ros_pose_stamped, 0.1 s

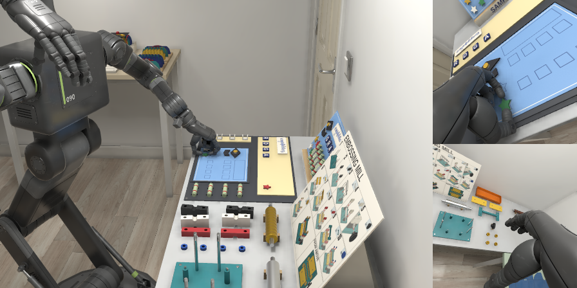R 424 -408 549, 0 0 -100, 100 0 0, 96, tips 15 -12 123, 21 106 124, 4 106 125, -13 107 122, -28 104 102. L 311 339 -3, 0 0 -100, -90 -43 0, 11, tips 17 -29 106, 18 -64 108, 6 -45 62, -10 -43 56, -22 -42 51. Base. Camera 1080 -1048 818, -42 80 -44, 89 45 -2
right_pose: {position: {x: 0.4238, y: -0.4077, z: 0.5491}, orientation: {x: -0.706, y: -0.708, z: 0.001, w: 0.002}}
right_gripper: {position: 0.0960}
right_thumb: {thumb_x: 0.0150, thumb_y: -0.0120, thumb_z: 0.1231}
right_index: {index_x: 0.0211, index_y: 0.1056, index_z: 0.1242}
right_middle: {middle_x: 0.0040, middle_y: 0.1063, middle_z: 0.1253}
right_ring: {ring_x: -0.0125, ring_y: 0.1067, ring_z: 0.1216}
right_little: {little_x: -0.0281, little_y: 0.1044, little_z: 0.1022}
left_pose: {position: {x: 0.3113, y: 0.3394, z: -0.0028}, orientation: {x: -0.846, y: 0.533, z: -0.002, w: 0.001}}
left_gripper: {position: 0.0108}
left_thumb: {thumb_x: 0.0171, thumb_y: -0.0289, thumb_z: 0.1063}
left_index: {index_x: 0.0177, index_y: -0.0645, index_z: 0.1080}
left_middle: {middle_x: 0.0064, middle_y: -0.0450, middle_z: 0.0620}
left_ring: {ring_x: -0.0105, ring_y: -0.0430, ring_z: 0.0558}
left_little: {little_x: -0.0219, little_y: -0.0420, little_z: 0.0510}
base: {forward: 0.0000, left: 0.0000, turn_left: 0.000}

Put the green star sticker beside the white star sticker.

right_pose: {position: {x: 0.4238, y: -0.4078, z: 0.5490}, orientation: {x: -0.706, y: -0.708, z: 0.002, w: 0.002}}
left_pose: {position: {x: 0.3116, y: 0.3397, z: -0.0047}, orientation: {x: -0.846, y: 0.533, z: -0.001, w: 0.000}}
left_gripper: {position: 0.0107}
left_thumb: {thumb_x: 0.0171, thumb_y: -0.0279, thumb_z: 0.1063}
left_index: {index_x: 0.0177, index_y: -0.0655, index_z: 0.1080}
left_middle: {middle_x: 0.0064, middle_y: -0.0450, middle_z: 0.0619}
left_ring: {ring_x: -0.0106, ring_y: -0.0427, ring_z: 0.0558}
left_little: {little_x: -0.0214, little_y: -0.0420, little_z: 0.0510}
